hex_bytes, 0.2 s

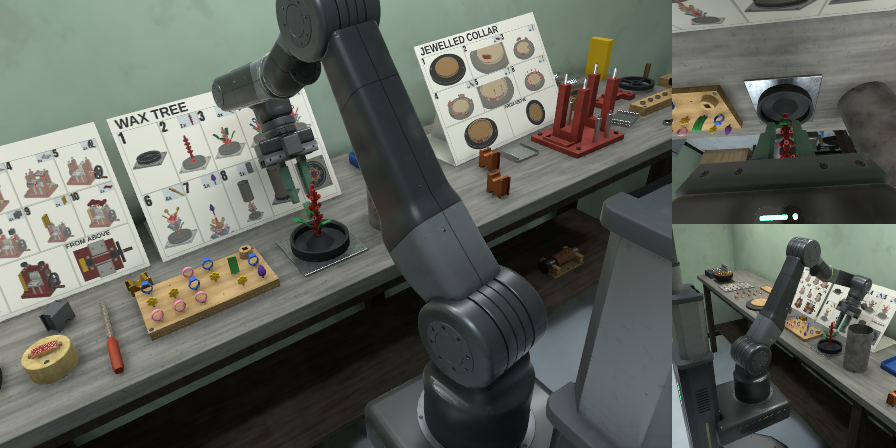R -116 484 862, 24 87 -43, 86 2 50, 24. Base. Camera 584, -6 54 84, 99 10 0

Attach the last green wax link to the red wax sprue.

7E17397D87218A8657C85800800800
